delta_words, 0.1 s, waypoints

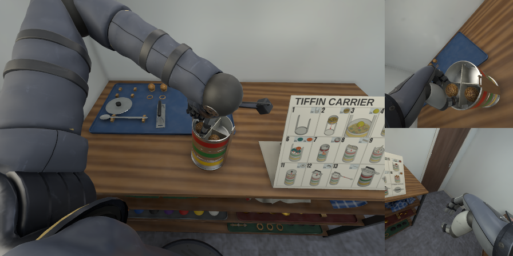R 556 219 -214, 18 94 30, 85 -30 43, 26, tips 15 26 124, 24 67 125, 6 67 125, -10 40 66, -21 39 59. L 29 372 336, -18 98 0, 2 0 -100, 20, tips 15 -22 124, 15 -71 126, 7 -44 66, -10 -42 59, -21 -41 54. Head 30 49. Camera 543, 0 75 66, 100 0 0

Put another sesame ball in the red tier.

R right 0 tipaway 0t500500500i500499500m500500501r500500500l500500500 L left 1 up 1 open 5t498504500i500496500m500500500r501500500l500500500 E498500
